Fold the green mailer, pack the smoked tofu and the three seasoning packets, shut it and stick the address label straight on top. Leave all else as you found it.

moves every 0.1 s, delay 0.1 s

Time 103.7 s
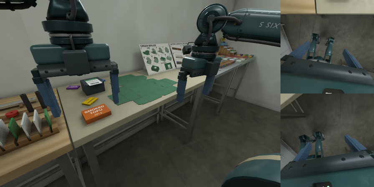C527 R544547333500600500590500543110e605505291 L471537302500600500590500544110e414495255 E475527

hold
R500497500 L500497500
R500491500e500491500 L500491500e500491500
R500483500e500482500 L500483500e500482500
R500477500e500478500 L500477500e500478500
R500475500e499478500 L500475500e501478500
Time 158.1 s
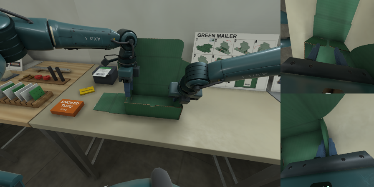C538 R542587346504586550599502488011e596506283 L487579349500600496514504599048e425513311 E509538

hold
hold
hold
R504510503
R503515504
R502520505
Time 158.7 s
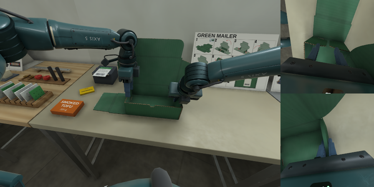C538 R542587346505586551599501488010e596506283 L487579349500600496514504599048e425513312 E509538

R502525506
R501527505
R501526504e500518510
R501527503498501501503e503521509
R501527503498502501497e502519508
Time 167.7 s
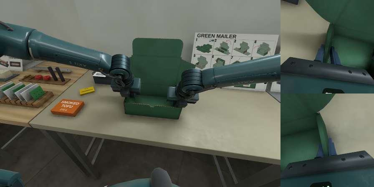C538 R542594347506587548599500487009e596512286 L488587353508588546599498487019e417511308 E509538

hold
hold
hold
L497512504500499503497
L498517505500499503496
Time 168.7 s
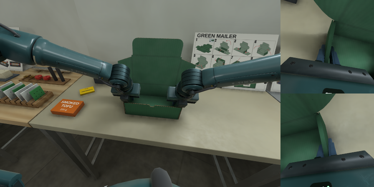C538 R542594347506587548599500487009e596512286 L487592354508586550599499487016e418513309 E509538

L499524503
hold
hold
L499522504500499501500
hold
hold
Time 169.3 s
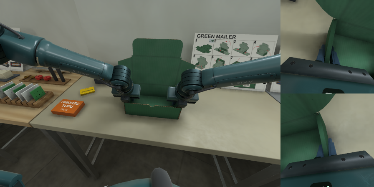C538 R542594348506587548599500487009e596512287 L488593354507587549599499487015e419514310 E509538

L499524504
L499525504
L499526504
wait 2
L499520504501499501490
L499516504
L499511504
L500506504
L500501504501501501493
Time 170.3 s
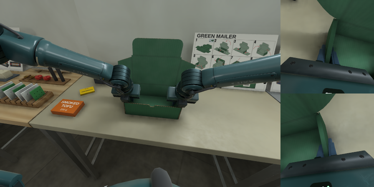C538 R542594347506587548599500487009e596512287 L487593354507587549599499488013e418514310 E509538

L502497503501501501494
L503496503502500502495
L503498503502500500495
L502504503
L502510503
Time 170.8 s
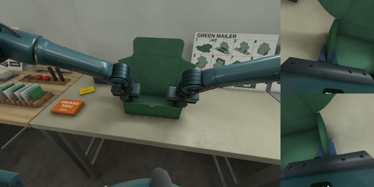C538 R542594347505587548599501487009e597512286 L487592354506588548599501487009e418513309 E509538

L502513503502499500500
L501517503502499501509
L500518504
L499518504
L498518504
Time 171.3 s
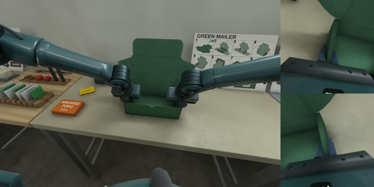C538 R542594347506587548599500487009e596512287 L487594354506588548599500487009e418514310 E509538

L497518504
hold
hold
hold
R501509504501500500519 L498513505502500500518
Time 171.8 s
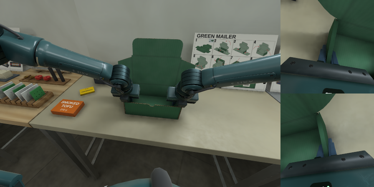C538 R542594347506587548599500487009e596512287 L487594354506588548599500487009e418514310 E509538

R501504504 L499509505
R501498503 L499504506
R500490500501500500500 L499499505
R499477493499500500500 L499491501501500500500
R498465485496500501500 L499482495500500500500
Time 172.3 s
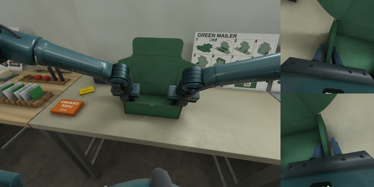C539 R542592346506587548599500487028e597511285 L487593354506587548599500487027e417513308 E509538

R500458481492500501500 L498471489498500500500e494482489
R503457480489501502500 L496464484496500501500
R510463483488511505500 L491460482490498501500
R517471487489521506512e505489487 L484462483486495501540
R522478490490527507500e505491488 L470478488487485498540
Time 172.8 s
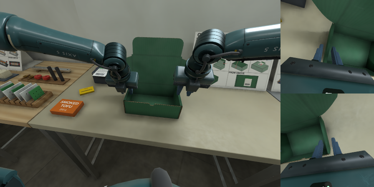C539 R543572338505593537599501484028e601502276 L485579349505590544599500487027e413505303 E509538

R524481491492531507500e507494489 L457495493491473496540
R525482492492532506500e507495490 L450505496493468495540
R525483492492531506500e506496490 L449507497493468495540
R524483492493531507500e507497489 L449508497493468495540
R523483492493531507500e507497489 L450507497493468495540e471518483
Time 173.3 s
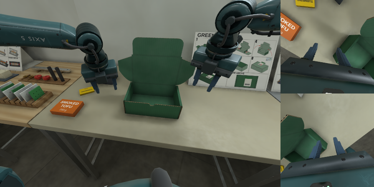C539 R557559333507599515571505430040e605499270 L462572344497597525594494535066e399506294 E509538

R522483492493530506500 L451506496493468496500e471523484
R520485493493526505500 L450507496493468496500e474521482
R514489496495519504500 L451507497494468496500e476522481
R509494497497512502500 L452507497494469496500e478524482
R504497498 L455507497494471496500e482519483
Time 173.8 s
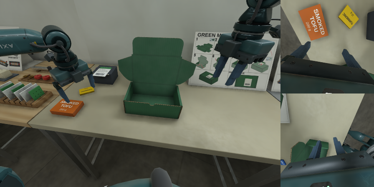C539 R568550329500600501526501404040e608497265 L434575342496599510555494583106e384518283 E509538

R501499500500501500500 L461506497495474496500
L472504498496482498500
L483502499498489499500
R500501500500500500500 L493501500499495500500
hold
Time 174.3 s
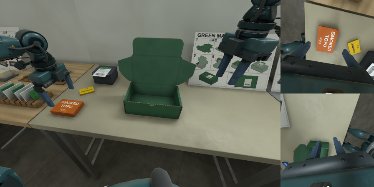C539 R569550329500600500522500402040e608497264 L416578340500600500517500599106e377525276 E509538

hold
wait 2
R500500500
R500499499
hold
hold
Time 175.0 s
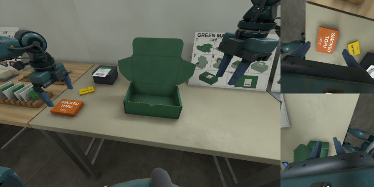C539 R569549329500600500522500402040e608497264 L416578340499600500516500599106e377525276 E509538

hold
L500510499
L500520499500499500500
L500524499
L501524499500499499500
L500522499
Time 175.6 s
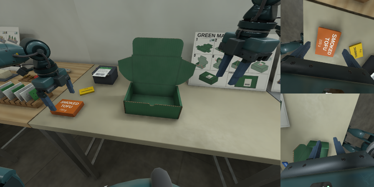C539 R569549329500600500522500402040e608497264 L416585340499600500515500599106e377527276 E509538

L500519499
L500517500
L500516500
L500509500
L500503500
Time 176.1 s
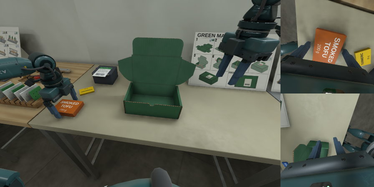C539 R569549329500600500522500402040e608497264 L416595340500600500515500599106e376530277 E509538

hold
L500500500500500500467
hold
hold
hold
hold
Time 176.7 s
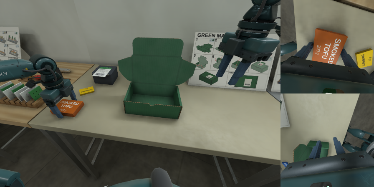C539 R569549329500600500522500402040e608497264 L416596340500600500515500599087e376530277 E509538

hold
hold
hold
L500500500500500500490
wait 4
L500487500
L502474500500501500500
L511467501501505500500
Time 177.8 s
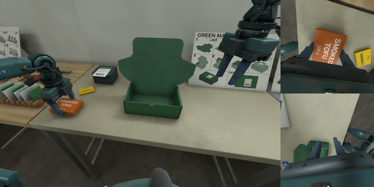C539 R569550328500600500522500402040e608497264 L416594339500600499515500599079e376530277 E509538

L522466502500511500500
R500500500 L538472503500519500500
L550479504500526500500
L556482505500528501500
L557483505500528500500
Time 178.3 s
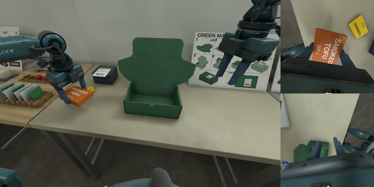C539 R569549328500600500522500402040e608497264 L431579341500600500541500591079e382523284 E509538

L557484505500529499500e534482528
L556486505500529499500e537484527
L557488505500529500500e540487526
L558491505500529500500e543490525
L558494506500529500500e545494524
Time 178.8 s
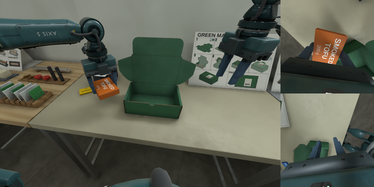C539 R569549328500600500522500402040e608497264 L463571344500600500583501555079e402514300 E509538

L558497506500528500500e547498522
L558499506500528499500e549500519
L557502505500528499500e549503515
L548509505501524500500
L536518504501518500500
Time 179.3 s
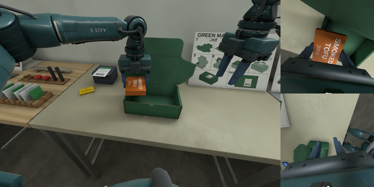C539 R569549328500600500522500402040e608497264 L495570347500600499600500504079e429513312 E509538

L519530503501509499500
L505538502
L499539501500500500500
L499534501
L500526500
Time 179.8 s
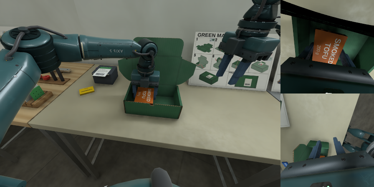C539 R569549328500600500522500402040e608497264 L505586348500600500599500487079e438522316 E509538

L499519500500500500513
L499509500
L500502500
hold
hold
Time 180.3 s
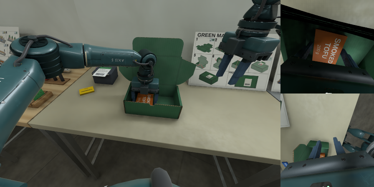C539 R569549328500600500522500402040e608497264 L505595349500600500599500487092e438526317 E509538

hold
L500488499
L499475499e498484496
L499465500
L498460500
L491457503500499500500
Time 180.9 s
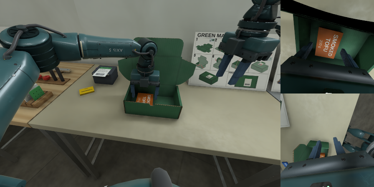C539 R569549329500600500522500402040e608497264 L505583348500600500599500487092e438521316 E509538

L480459506500499500509
L464475511500498500500
L451491516500498500500
L445499518499497500500e464502492
L445500518499497500500e466502490
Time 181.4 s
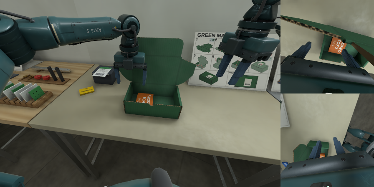C539 R569549328500600500522500402040e608497264 L487569354500600500599500490101e427515312 E509538

L446500518500497500500
L445501518500497500500
L445504518500495500500
L446508518500492501500
L447512517500485501500
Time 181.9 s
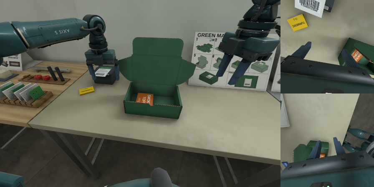C539 R569549328500600500522500402040e608497264 L456570364501600500600499498101e409518307 E509538

L448515517500478500500e483508492
L450518517500475500500e487507493
L453519516500476501500
L464516512501481501500
L476511508501487500500
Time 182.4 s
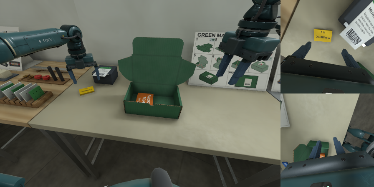C539 R569549328500600500522500402040e608497264 L429579373500600500593500538101e401523303 E509538

L488505504500493500500
L496502501
hold
L500500500
L500501500
L500510500
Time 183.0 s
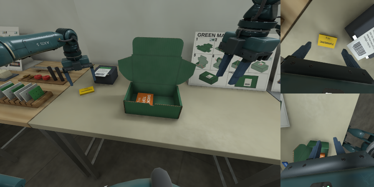C539 R569549328500600500522500402040e608497264 L424582374500600500589500546101e400525303 E509538

L499519500
L499524501
L500523501
L500520500
L500517500
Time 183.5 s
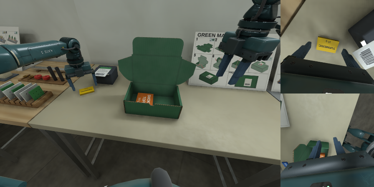C539 R569549328500600500522500402040e608497264 L424591374500600500589500546101e400529304 E509538

L500510500
hold
hold
L500499500501500500467
hold
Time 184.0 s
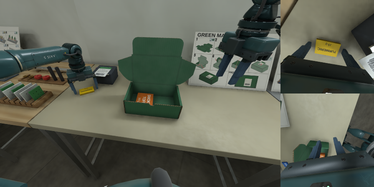C539 R569549328500600500522500402040e608497264 L424596374500600500589500545101e399531304 E509538

hold
hold
hold
hold
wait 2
L500488500500500500493
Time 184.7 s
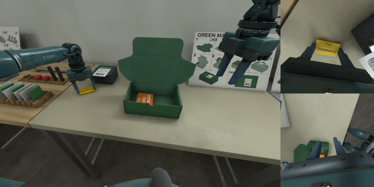C539 R569549328500600500522500402040e608497264 L424595374500600501589500545073e399531304 E509538

L501475499500499500504
L508468493500497500500
L518468486499495500500e499482495
L529473477499491500500
L539481470500488500500
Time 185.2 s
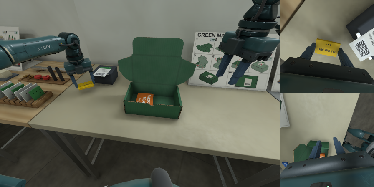C539 R569549328500600500522500402040e608497264 L428583371500600501587500549073e399525302 E509538

L542485467500486500500
L543485466499486500500
L545485468499486500500e509485501
L548486471500486500500e514484504
L550489475500486500500e521486509
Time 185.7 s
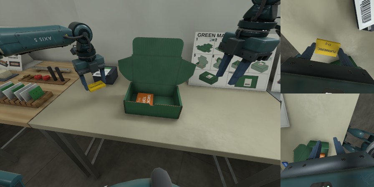C539 R569549328500600500522500402040e608497264 L448575356500600500574500568073e399518300 E509538

L552492480500486499500e527487512
L555494487500485499500e535487515
L556497493500485500500e542489516
L557499497500486500500e546493516
L557500500500487499500e548496514
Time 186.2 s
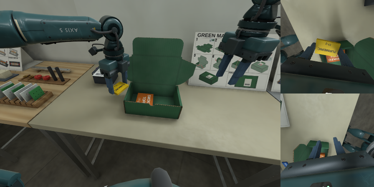C539 R569549329500600500522500402040e608497264 L480570345499600500550500587073e416511307 E509538

L557500500500487499500e550497511
L557501500500486499500e552499507
L557501501501486499500
L555503501501487500500
L546511500500489500500
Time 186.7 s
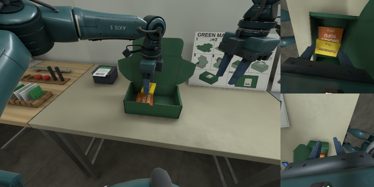C539 R569549328500600500522500402040e608497264 L512569345500600500526500597073e444509312 E509538

L534521501500492499500
L518532502501496499500
L505539501
L500538501
L499533501500500500500
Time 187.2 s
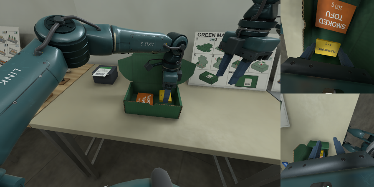C539 R569549328500600500522500402040e608497264 L527583345500600500513500599073e460517314 E509538

L499525500
L499517500500500500514
L500509500
L500503500
hold
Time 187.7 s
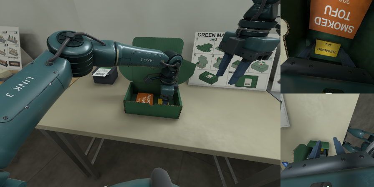C539 R569549328500600500522500402040e608497264 L527595345500600500513500599080e460523315 E509538

hold
hold
L500487500
L500472500e499484496
L500462499e499478494
L498458499
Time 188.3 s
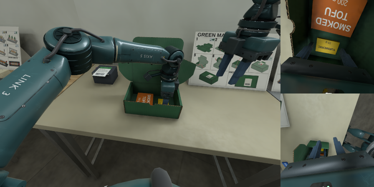C539 R569549328500600500522500402040e608497264 L527589345500600500513500599087e460520314 E509538

L488456499500501501500
L474460499500501502489
L457474499501502502500
L444489499501503503500
L438497498500503504500
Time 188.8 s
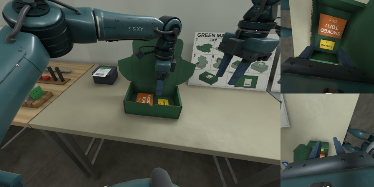C539 R569549328500600500522500402040e608497264 L516569345498600501515499599076e449509312 E509538

L437498498500503505500e450492491
L437497499500504505500e451494487
L437497501500504504500e453498486
L437498504500503504500
L438498508501503505500
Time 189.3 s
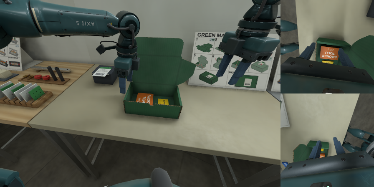C539 R569549329500600500522500402040e608497264 L485567344492600502521499598076e421506306 E509538

L439498512501503505500
L440498515501504505500
L440499518501504505500e473506485
L441499520501503504500e477505486
L443498520501503504500
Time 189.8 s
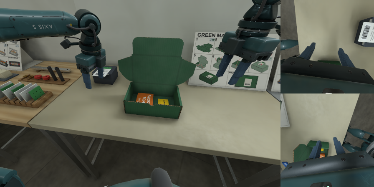C539 R569549328500600500522500402040e608497264 L448566351483598506529499596076e402509298 E509538

L446498518501503504500
L458499514501503504500
L473500510
L487500505
hold
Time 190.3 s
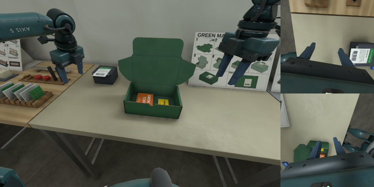C539 R569549328500600500522500402040e608497264 L423565359478597508534500594076e393513293 E509538

hold
hold
hold
hold
B500503497
B501507491
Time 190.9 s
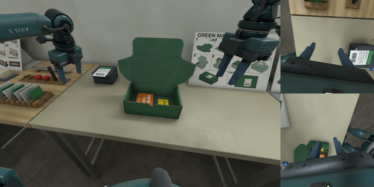C539 R569549328500600500522500402040e608497264 L422565359478597508533500594076e393514292 E509538

B502513485
B504518479
B504522474
B505526470
B506529466
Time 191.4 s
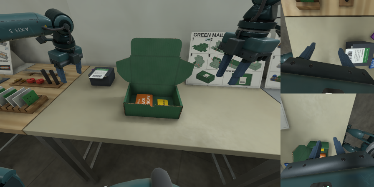C539 R569549328500600500522500402040e608497264 L422565359477597508533500594076e393513292 E509538

B507532462
B507534459
B507535458
B507536458
B507535458
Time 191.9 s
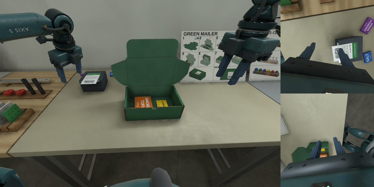C539 R569549328500600500522500402040e607497263 L422565359477597508533500594076e392513295 E509538

B507534459
B507533461
B506530464
B505527468
B504523473
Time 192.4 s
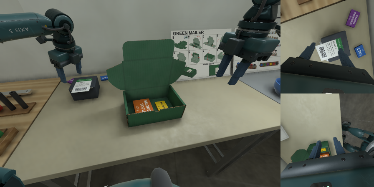C539 R569549328500600500522500402040e608497264 L422565359478597508533500594076e393513292 E509538

B503519478
B503514483
B502509489
B501504495
hold
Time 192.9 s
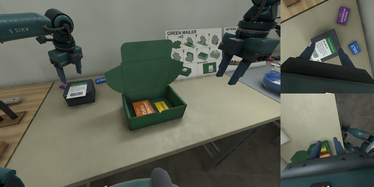C539 R569549328500600500522500402040e608497264 L422565359478597508533500594076e393513292 E509538

hold
hold
hold
L491501507
L480503516
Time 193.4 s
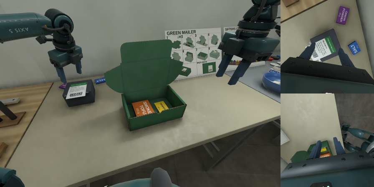C539 R569549328500600500522500402040e608497264 L422565360478597508534500594076e393514292 E509538

L469505526500499500500
L462506532
L460509534
L461513533
L467520527
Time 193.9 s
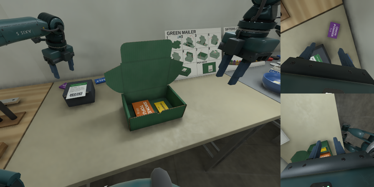C539 R569549328500600500522500402040e608497264 L403569375478597508533500595076e396517297 E509538

L475526521
L482526516
L487522512
L493513506
L498504502500499500500
